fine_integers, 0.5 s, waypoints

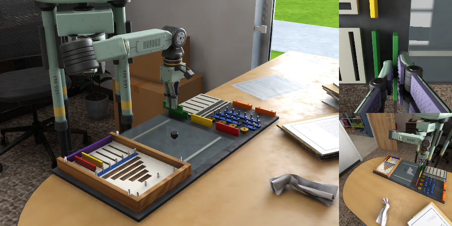R 386 284 77, 0 -1 -100, 62 -78 1, 5. Base. Camera 1732 -3 668, -89 18 -42, 21 98 -1
38569,28405,7684,29584,10272,-44,480,0,0,0

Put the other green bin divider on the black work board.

38466,28602,4160,29680,10307,-47,1,12,-2,-3
